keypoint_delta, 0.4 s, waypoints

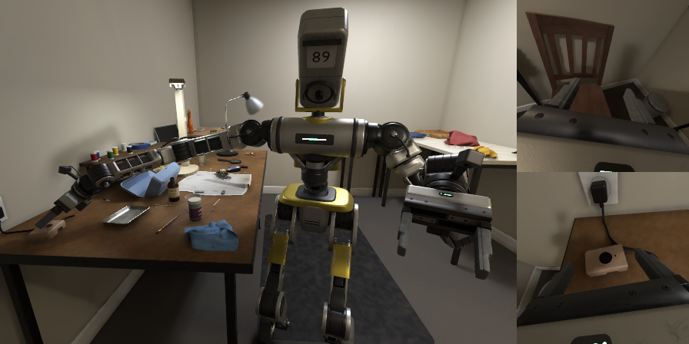R -668 359 736, -78 62 -12, -17 -2 99, 110. L 256 211 303, -51 39 -76, -83 0 56, 80. Base. Camera 424, 0 28 96, 100 0 0

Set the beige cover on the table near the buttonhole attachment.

R487544500501497496499502495 L500500500 B500500500
